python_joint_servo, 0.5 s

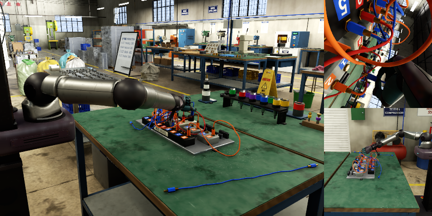R joints 54 89 73 86 -40 -2 -125, 756 -20 135, 93 -14 -34, 15 99 0, 0, tips 17 38 106, 19 53 108, 6 45 63, -10 43 56, -22 42 51. Torso joints 723. Base. Camera -91 -1014 510, 53 80 -27, 84 -55 0
arm.servo_j([0.937, 1.551, 1.267, 1.506, -0.691, -0.041, -2.183])
arm.gripper.move(0.000)
arm.move_thumb(0.017, 0.038, 0.106)
arm.move_index(0.019, 0.053, 0.108)
arm.move_middle(0.006, 0.045, 0.063)
arm.move_ring(-0.010, 0.043, 0.056)
arm.move_little(-0.022, 0.042, 0.051)
torso.move(0.723)
base.move(0.000, 0.000, 0.000)

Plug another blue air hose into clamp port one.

arm.servo_j([0.928, 1.638, 1.286, 1.460, -0.743, -0.024, -2.215])
arm.move_thumb(0.019, 0.050, 0.100)
arm.move_index(0.021, 0.041, 0.101)
arm.move_middle(0.006, 0.045, 0.061)
arm.move_ring(-0.011, 0.044, 0.055)
arm.move_little(-0.022, 0.042, 0.050)
